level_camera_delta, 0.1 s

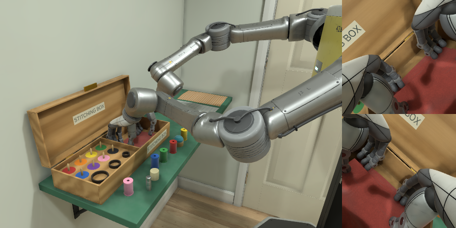R -97 475 924, 2 100 -1, -97 2 25, 33, tips 15 27 134, 25 76 135, 7 76 135, -11 74 132. L -159 475 812, 2 100 -1, 81 -2 -59, 29, tips 15 -29 134, 25 -74 135, 7 -75 135, -11 -73 131. Base. Camera 498, 1 39 92, 100 -3 0

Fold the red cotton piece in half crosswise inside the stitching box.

R504502500500500498479t501516496i499491498m500495499r500497500 L501502498499500500479t501484496i499509498m500505499r500503500
